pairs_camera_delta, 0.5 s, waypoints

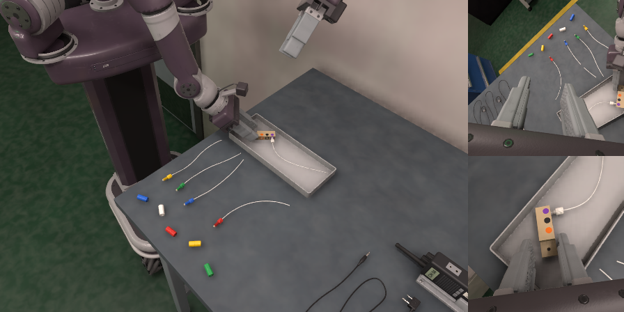R 46 -68 973, 68 47 55, -1 76 -64, 31. L 105 -199 683, -50 84 22, -2 -27 96, 40. Camera 720, 1 -65 -76

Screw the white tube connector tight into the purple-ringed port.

R: position x=-27 y=-55 z=-64 | L: position x=+0 y=+0 z=+0 rotation rx=+0.0 ry=+0.1 rz=-0.1
